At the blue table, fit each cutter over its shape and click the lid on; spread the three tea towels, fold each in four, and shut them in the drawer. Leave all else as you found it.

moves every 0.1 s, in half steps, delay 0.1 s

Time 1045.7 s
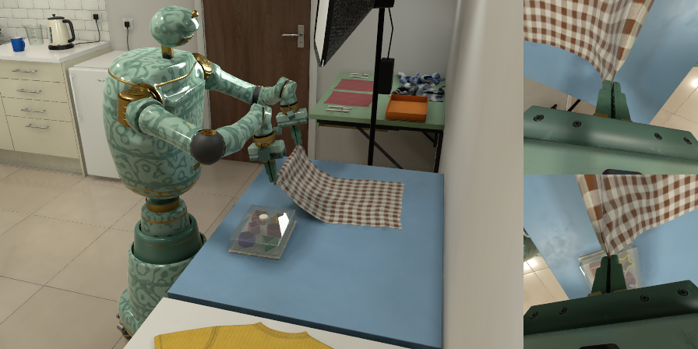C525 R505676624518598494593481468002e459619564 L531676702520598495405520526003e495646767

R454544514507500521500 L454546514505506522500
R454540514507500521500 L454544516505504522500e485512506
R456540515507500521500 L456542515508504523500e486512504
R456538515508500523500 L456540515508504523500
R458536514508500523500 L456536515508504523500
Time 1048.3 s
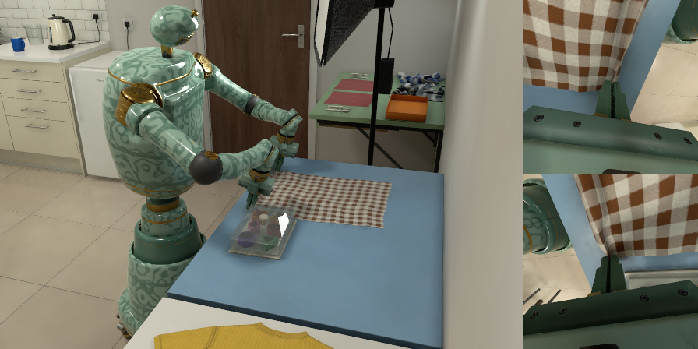C525 R486704630477597508591525468002e457636568 L511705708476597508409475532003e488655766

R500502500498500490500 L501502502496500491500
R500502500499500492500 L500500500496500491500
R500500500497500493500 L500500500498500490500
R500500500496500491500 L500502500498500490500
R500502500496500491500 L500502500496500491500
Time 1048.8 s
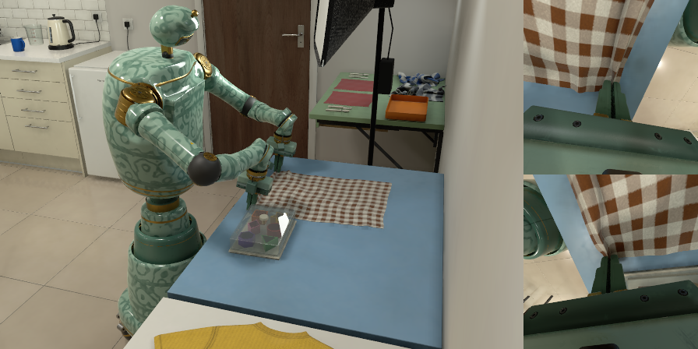C525 R486705630484599506593517467002e456637568 L511706708484599505407483533003e485657768

R498502501498500490500 L500500500497500493500
R498502501498500490500 L500500500497500493500
R499500498496500491500 L498500501496500491500
R500500500496500491500 L500500500498500490500
R500500500499500492500 L500500500498500490500
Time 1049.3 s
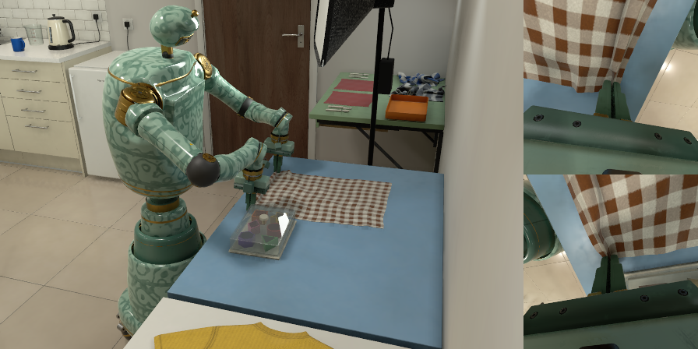C525 R486706630493600503594508467002e455637567 L511706708492600502406492533003e481658771

R500500500497500493500 L500500500497500493500
R498500501498500495500 L497500499498500495500
R498500501498498496500 L498500501498500496500
hold
R500498500499500498500 L500498500499500498500
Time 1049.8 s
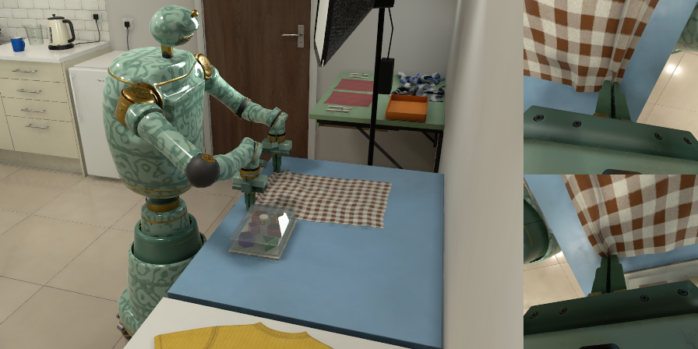C525 R486706630499600500595501467002e454638567 L511707708499600500406499533003e479659772

hold
hold
hold
R500502500 L499502498
R500504500 L500504500
R498506501 L500506500
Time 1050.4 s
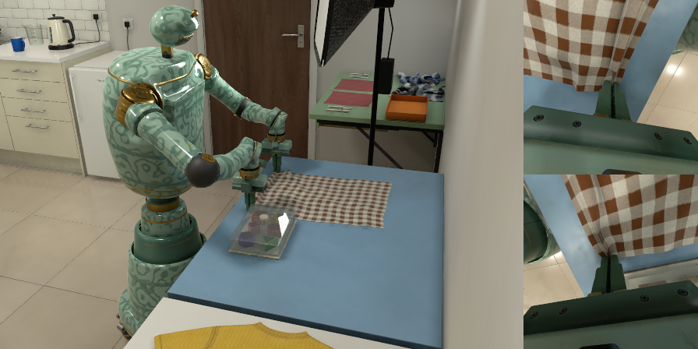C525 R486706630500600500595500467002e454638567 L511707708500600499406500533003e479659772

R498506501 L500506500
R500504500
R500506500
R498504501500500500510 L496504502500500500507
R494504501500500500507 L493504503
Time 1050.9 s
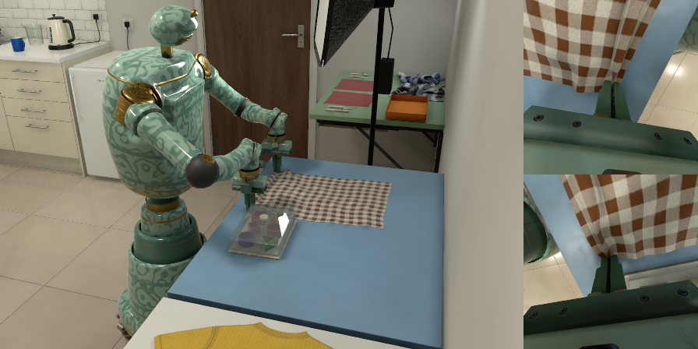C525 R486707630500600500595500467002e454638567 L511707708500600499406500533003e478659772

R490502502500500500503 L491502504500500500506
R488500503 L488502503
R488498503500500500508 L486502504500500500506
R488500503 L487502506
R489500505500500500506 L487502506500500500506
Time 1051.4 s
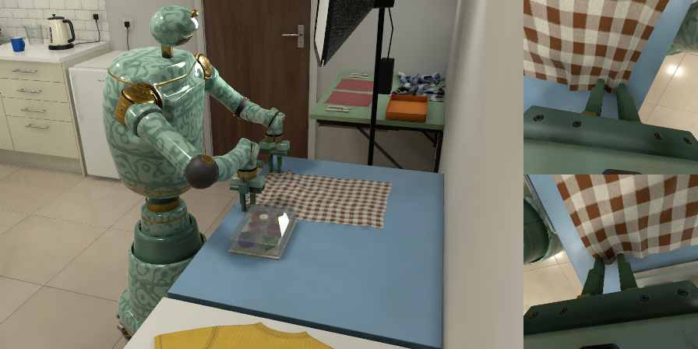C525 R484707631500600500595500467021e454638566 L509707709500600499406500533021e477659774

R489498505 L487502506
R488500503500500500506 L486502504501500502506
R488500503 L488504503
R489500505500500500505 L488502503500500500505
R491502504 L487502506
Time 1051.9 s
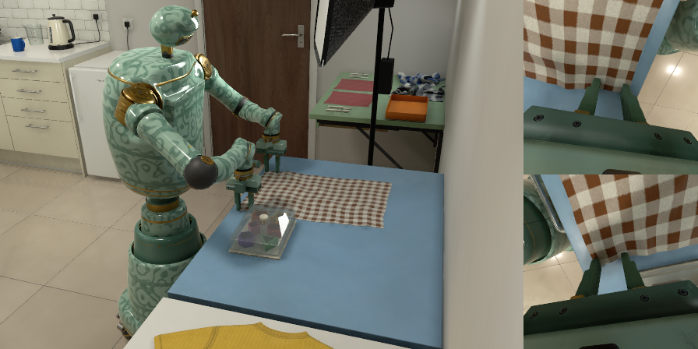C525 R481707632500600500594500467033e453639566 L506707710500600499406500533033e476659775

R493502503 L491504504
hold
hold
hold
R497494499 L498496501
R499486498 L498488501502500499500
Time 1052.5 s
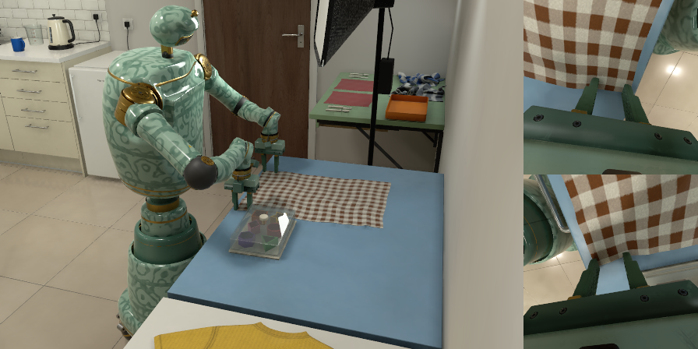C525 R480707633501600500595499467038e453639566 L505707711500600499406500533038e475658776

R504474498499500503500 L503474501
R509462496 L511462500
R524458494 L524458496
R536458488 L538458492502500499503
R544464485 L547464488
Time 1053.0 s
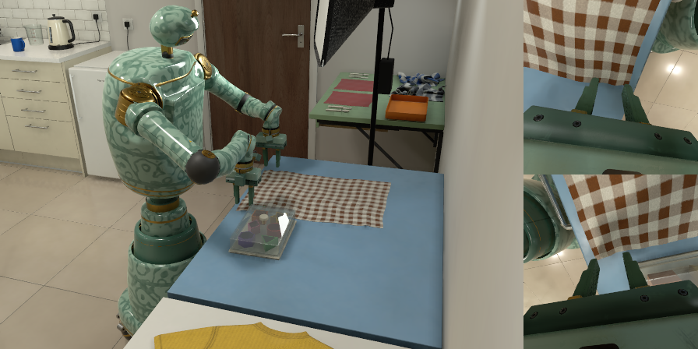C525 R482699632499600500595501467038e455634565 L507700710500600500406500533038e480655776

R547472483 L549472487
R552482484 L552484484e527500468
R557492481 L555492482e525506463
R559498480 L557496481e524504461
R559498480 L559498480e522502460
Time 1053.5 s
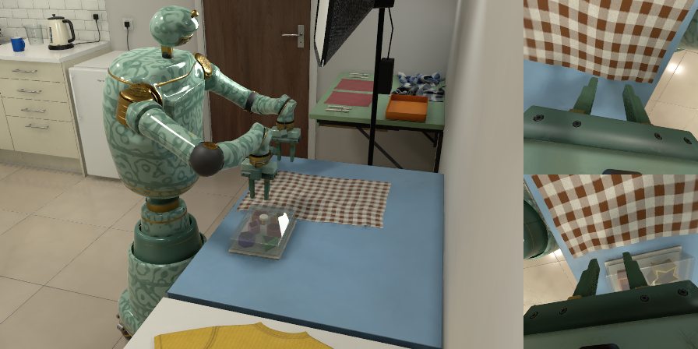C525 R496693627499600500595501467038e458629566 L521694706500600501406500533041e489652768

R557498481 L559498480e521502458
R557500481 L557498481e522502455
R556500479 L557500481
R559498480 L557500481
R559500480 L557500481
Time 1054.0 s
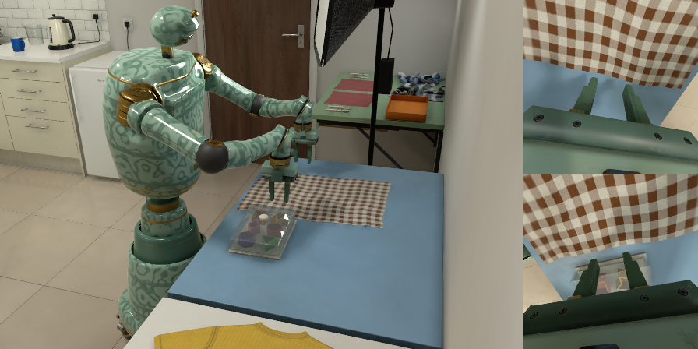C525 R512693621499600500595501467038e462629570 L538694701500600501406499533041e495653757

R555504482 L557504481
R552516484 L553516481
R546526484 L545526482
R536530488 L536528486
R527526492 L526524490
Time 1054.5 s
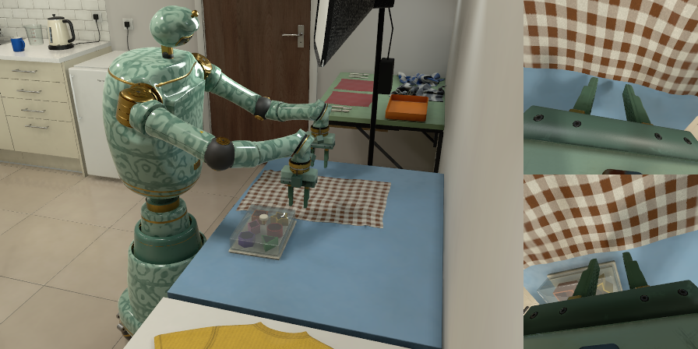C525 R527696616499600500595501467038e467630578 L552697696499600501406499533041e500651743

R517518495 L516518493
R507510497499502498500 L509512496
R502504499 L504504498500500500500
hold
R500500500
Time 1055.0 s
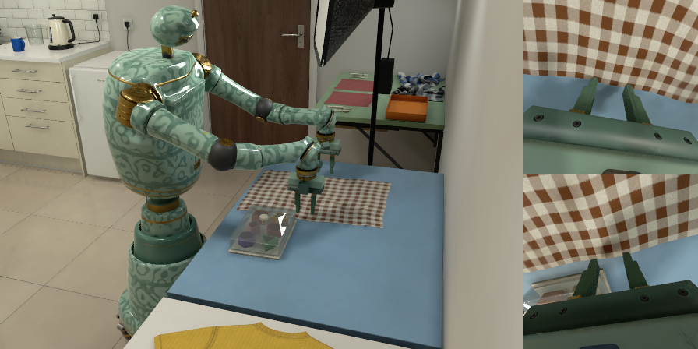C525 R531701615499600499594501467038e468633582 L557702694500600500406500533041e501651738

hold
hold
R500502500 L500502500
R500504500502500499503 L500506500
R503510501 L499512498
R504514500 L499514498
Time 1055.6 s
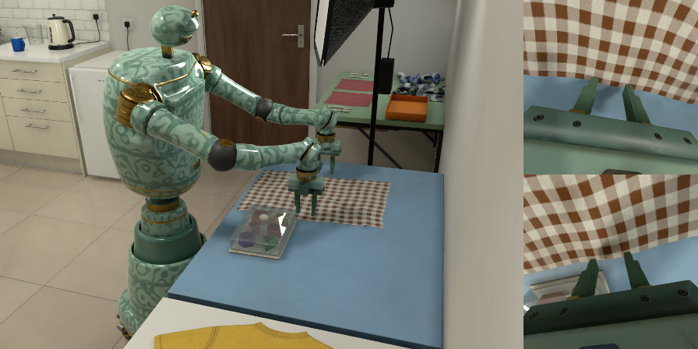C525 R532702614500600500594500467041e468633583 L557703694500600501406500533041e501651738

R503516501 L500516500
R503514501 L500514500
R503510501501498497500 L497510499
R500506500 L497506499499498498500
R500502500500500500500
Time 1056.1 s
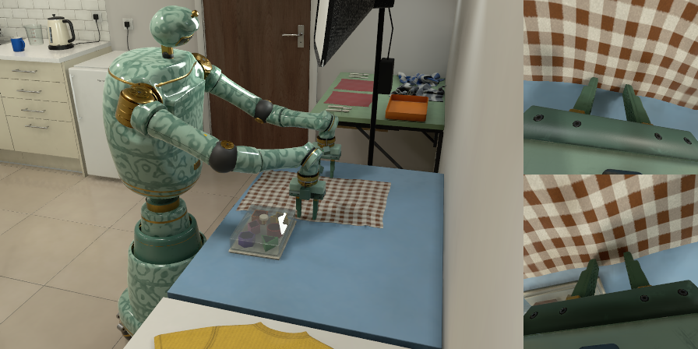C525 R533706614500600501595500467041e468635585 L557706693500600500406500533041e500652737

L500498500500500500500
hold
hold
hold
R498500501 L498502501
R498504501 L500506500
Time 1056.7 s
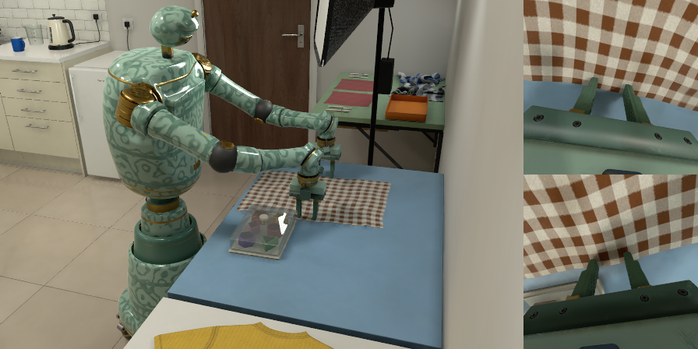C525 R533706615500600500595500467041e468635585 L557707693500600500405500532041e500652737

R497506499 L500506500
R500506500500500500495 L498506501500500500495
R500506500 L498508501
R498508501
hold
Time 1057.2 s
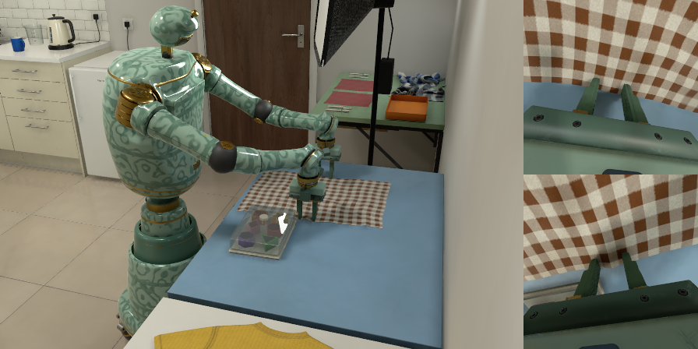C525 R533707615500600500595500467036e468636585 L557708693500600500405500532036e500652737

hold
hold
hold
R498506501
L498506501
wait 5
L498508501
hold
hold
L498506501
hold
hold
L498508501
hold
hold
hold
L498506501
R498508501
hold
R498506501 L500508500
hold
hold
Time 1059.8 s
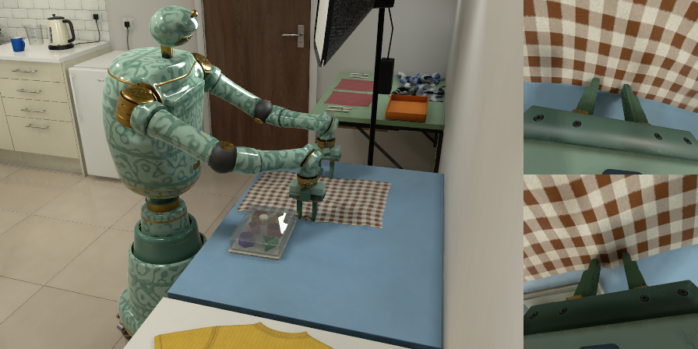C525 R533707615501600500594500467036e468636585 L557708693500600500405500532036e500652736

L498506501
R498508501
hold
R498506501 L498508501
hold
hold
hold
R498508501
L498506501
hold
R498506501 L500508500
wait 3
R498508501 L498506501
hold
hold
L498508501
R498506501
hold
R500506500500500500496 L498508501500500500495
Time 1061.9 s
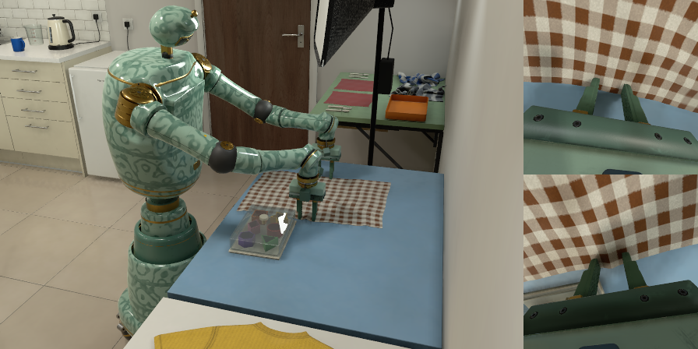C525 R533707615500600500594500467036e468636585 L557708693500600500405500532036e500652737

R498508501
hold
L500506500
hold
R498506501 L500508500
hold
hold
R498508501 L500506500
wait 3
L498508501
R497506499
hold
R500508500 L500506500
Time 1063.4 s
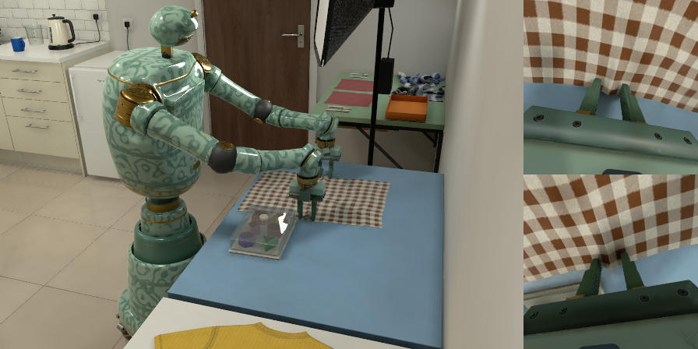C525 R533707615501600500594499467032e468636585 L557708693500600500405500533031e500652737

hold
L500508500
hold
R497506499
hold
R500508500
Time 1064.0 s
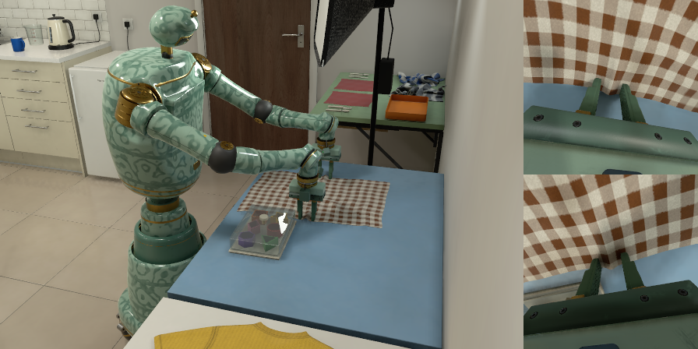C525 R533707615501600500594499467032e468636585 L557708693500600500405500533031e500652736

L498506501
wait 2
L500508500
R497506499
hold
R500508500
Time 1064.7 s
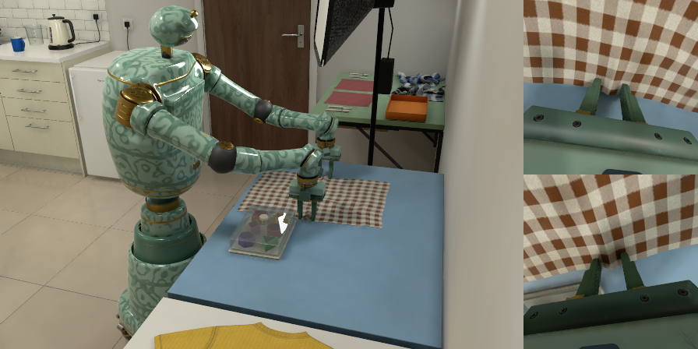C525 R533707615501600500594499467032e468636585 L557708693500600500405500533031e500652736

hold
L500506500
hold
L500508500
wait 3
L500506500
hold
hold
R499506498 L500508500
hold
hold
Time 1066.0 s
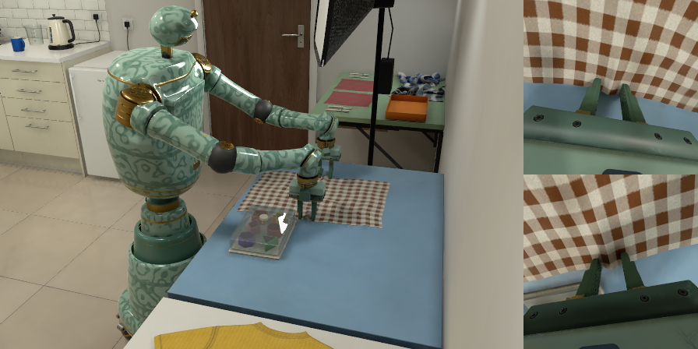C525 R533707615501600500594499467032e468636585 L557708693500600500405500533031e500652736

R500508500
hold
L500506500
hold
L500508500
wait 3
R499506498501500502495 L500506500499500498496
hold
L500508500
R498508501 L498508501500500500497
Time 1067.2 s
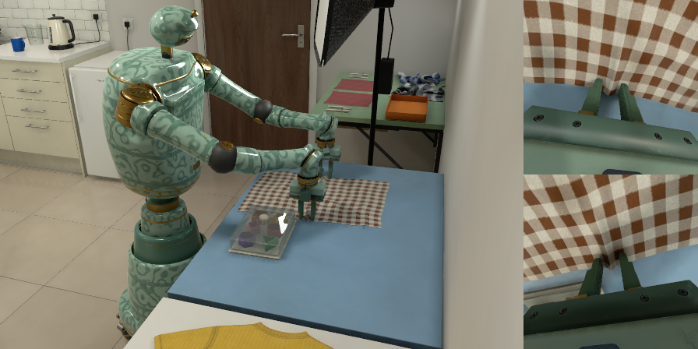C525 R533707615500600501595500467027e468636585 L557708693500600500405500533027e500653737

hold
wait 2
L500506500
hold
L500508500500500500503
hold
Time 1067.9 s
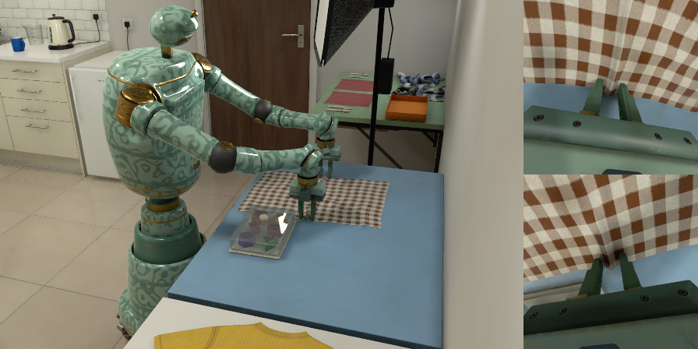C525 R533707615500600500594500467028e468636585 L557708693500600500406500533024e500653737

L498508501500500500497
hold
hold
L500506500
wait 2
R497506499 L500508500500500500503
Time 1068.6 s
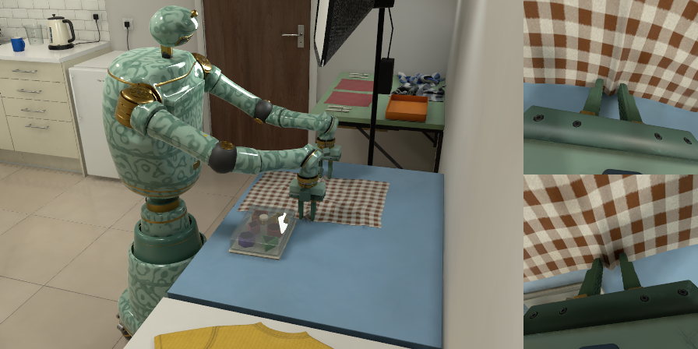C525 R533707615500600500594500467028e468636585 L557708693500600500406500533024e500652737

hold
R500508500
L498506501499500498497
hold
L498508501
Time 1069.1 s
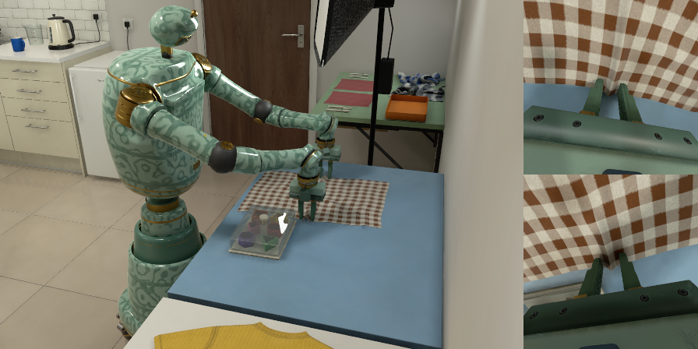C525 R533707615500600501594500467027e468636586 L557708693500600500406501533024e500652737

R497506499500500500500
R497506499500500500495 L500508500500498500497
hold
R500508500 L501508502500500500500
L501506502
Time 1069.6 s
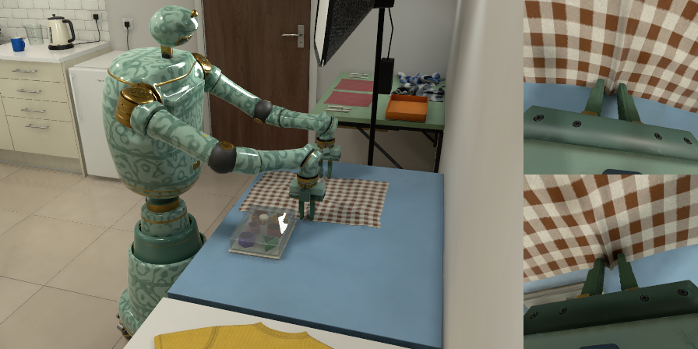C525 R533707615501600501594499467023e468636585 L557708693500600500405500532022e500653737

R498508501500500500495 L500506500500500500496
hold
L500508500
hold
hold
L500506500
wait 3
R497506499 L500508500
hold
R500508500 L498508501500500500497
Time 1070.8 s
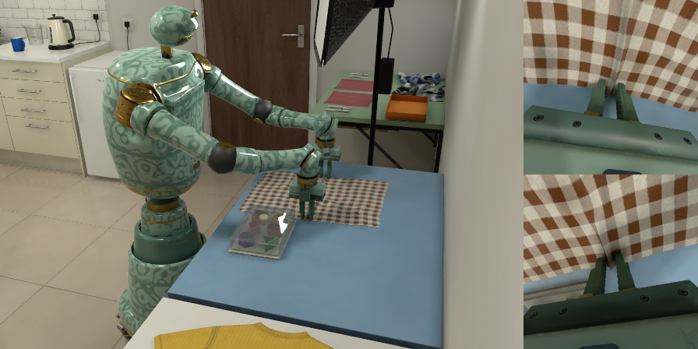C525 R533707615501600501594499467017e468636585 L557708693500600500406500533018e500652737

L501506502500500500491
hold
L500506500500500500510
hold
hold
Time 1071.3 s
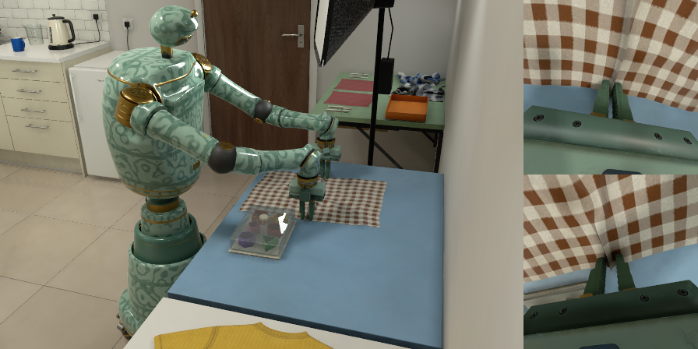C525 R533707615501600501594499467017e468636585 L557708693500600500406500533016e500652737

hold
L500508500
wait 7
L498506501
hold
R497506499 L500508500
hold
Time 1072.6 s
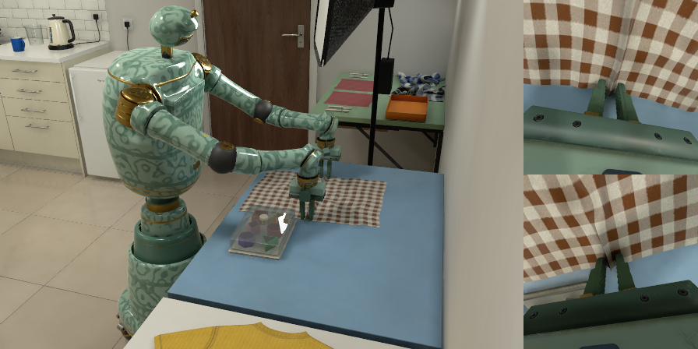C525 R533707615501600501594499467017e468636585 L557708693500600500406500533018e500652737

hold
R500508500
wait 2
L498506501
hold
L500508500
R499506498
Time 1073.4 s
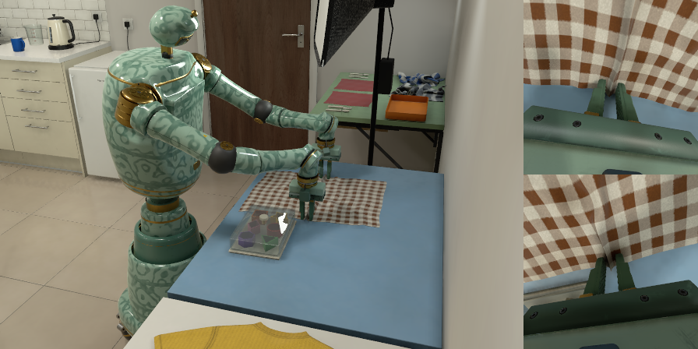C525 R533707615501600501594499467017e468636585 L557708693500600500406500533018e500652737

hold
hold
R500508500
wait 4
R497506499
hold
R500508500 L498506501
hold
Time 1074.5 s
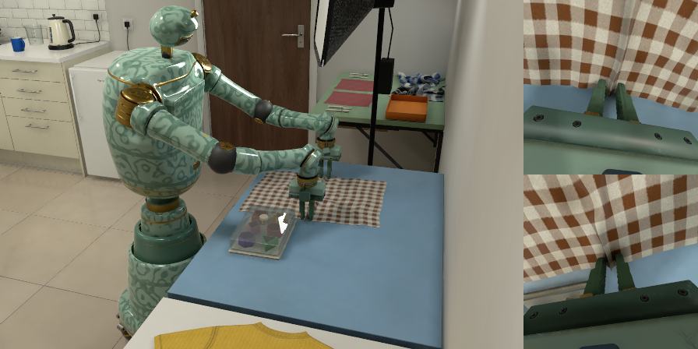C525 R533707615501600501594499467017e468636585 L557708693500600500406500533018e500652737

hold
R497508499499500503496 L500508500500500500495
hold
R500506500500500500497
hold
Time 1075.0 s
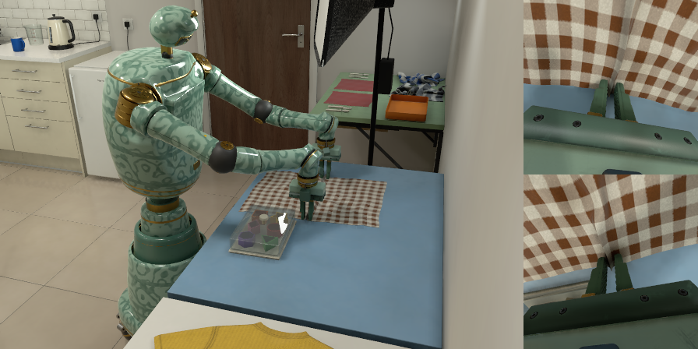C525 R533707615500600500594500467011e468636586 L557708693500600500406500533013e500652737

R499508498500500500497 L498508501500500500497
L498506501500500500497
R497508499501500502503 L500506500500498500497
L500508500
L498508501500500500506
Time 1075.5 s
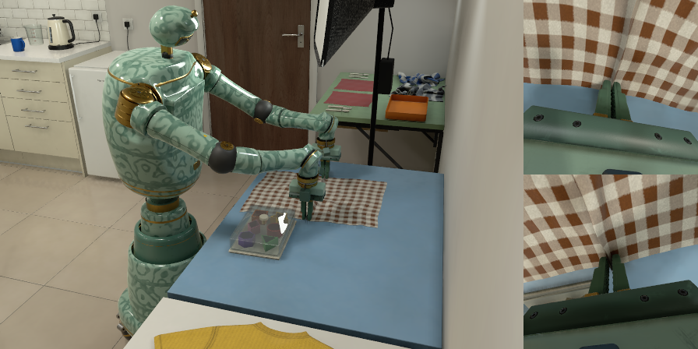C525 R533707615500600501594500467008e468636585 L557708693500600500405500532003e500652737

hold
hold
hold
R499506498498500501495 L501506502500500500495
hold
R500504500 L498504501
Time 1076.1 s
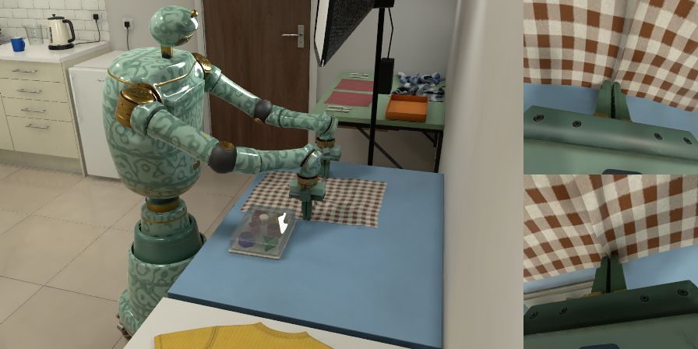C525 R533707615500600500594500467003e468636585 L557708693500600500406500533003e500653737

hold
hold
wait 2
R497498499 L501498502
R498490501499500498500 L501490502
R500474500 L499474503501500497500
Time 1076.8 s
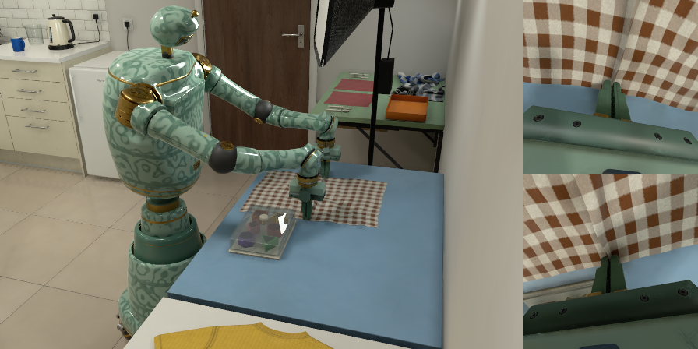C525 R533706615500600500594500467003e468636585 L557707693500600500405500533003e500653737

R500460500498500496500 L499460503499500494500
R499450503498500495500 L499450503498500495500
R499446503498500495500 L501446502498500495500
R499444503498500490500 L502444504496498491500
R500444504495500485500 L502442504496496486500
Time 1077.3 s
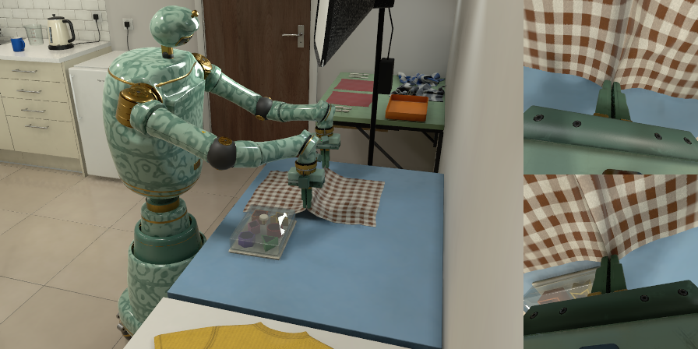C525 R533694615506600498594494467003e468631581 L558695694506600498406506532003e501651741

R500442504495500483500 L501442506495496483500
R502442504495500483500 L500442504495496483500
R502444504493500484500 L502442504495496483500
R502444504492500482500 L502442505494496481500
R502442504494500481500 L502442505494496481500
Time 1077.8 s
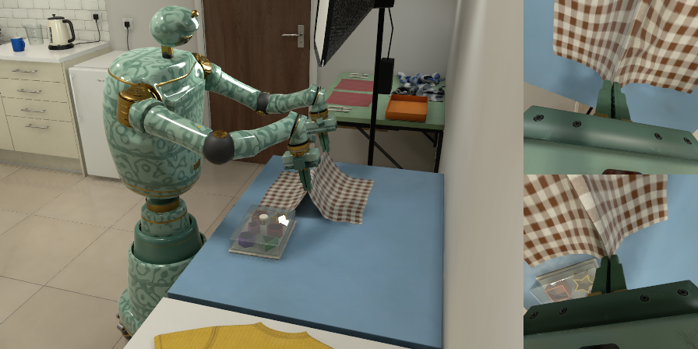C525 R533678616522597492592477468003e466624574 L558679695522597494407523528003e501648749

R502442504495500483500 L502442505494496481500
R502442505495500483500 L503442503495496483500
R502442504494500481500 L503442501495498483500e502492510
R502440504494500481500 L503440503496498480500
R502442504494500481500 L502440504496496480500
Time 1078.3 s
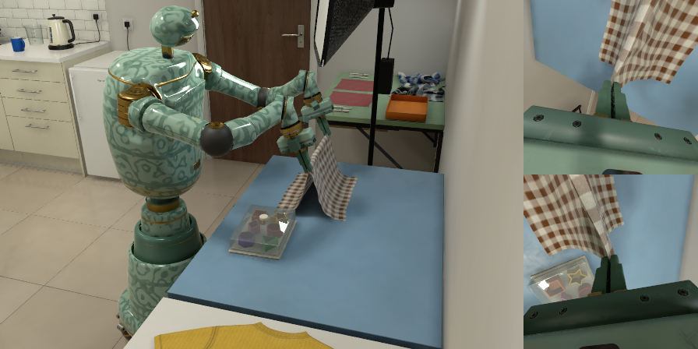C525 R534662617539591487586459470003e465616570 L559663696539591489412541524003e501645754

R503442503492500482500 L502440504496496480500
R503440501492500482500 L503440503496496480500
R503440501494500481500 L503440503495496483500
R503442501495500483500 L503442501495498483500
R501450502495500485500 L501450502497500484500e503494501
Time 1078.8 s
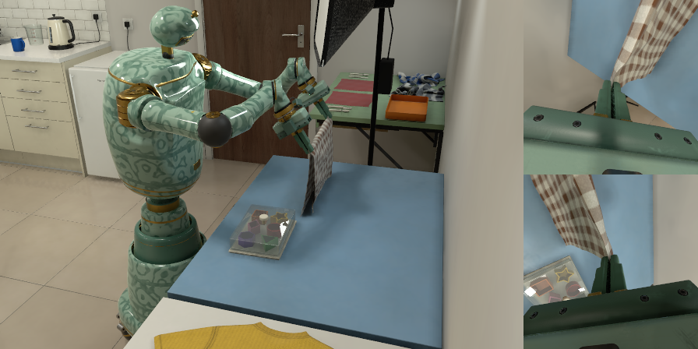C525 R535646618554582481577443473003e464609569 L561647697555582487420557518003e502640757

R500462500495500489500 L501460502499500487500
R500474500497500493500 L500474500499500492500
R500484500498500495500 L500484500498500495500
R500492500 L500492500
hold
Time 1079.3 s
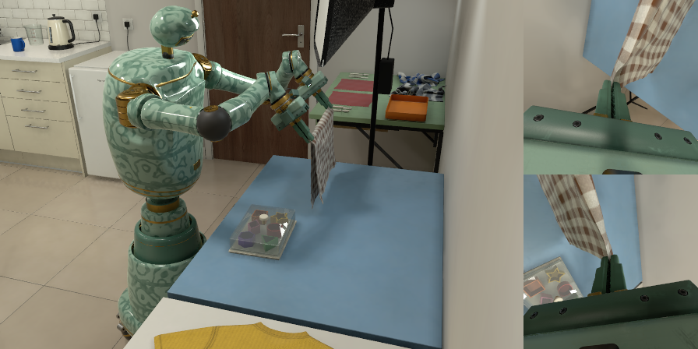C525 R536638618561577479572436475003e464604569 L561639697562577486425564517003e503639758

hold
hold
hold
hold
hold
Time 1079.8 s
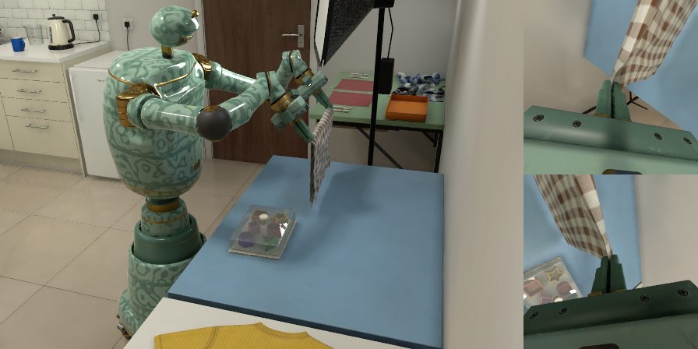C525 R536638618561577479572436475003e464604569 L561639697562577486425564517003e503639758

R500504500 L499504498
R501510497501500502500 L500510496501500502500
R503518492502500504500 L503518492502500504500
R503526492504500505500 L503526492502502504500
R495536498504500509500 L496536495503504507500
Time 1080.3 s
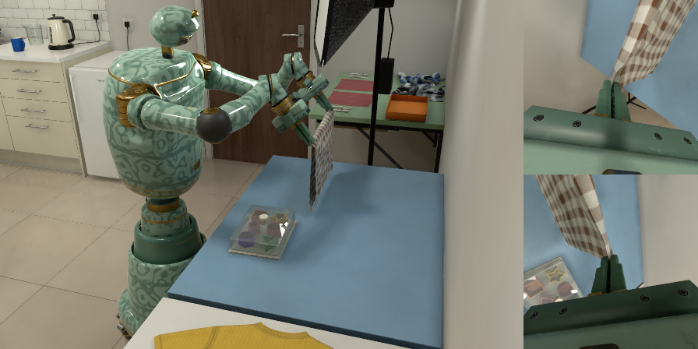C525 R536641617559578480574438474003e464606568 L562642696561578486424562518003e503639757

R484540503503500512500 L486540502502504510500
R473536508504500509500 L474538510502504510500
R464530512503500507500 L465530511501504508500
R460526513503500507500 L462526513501504508500
R462526513501500508500 L460526513501504508500
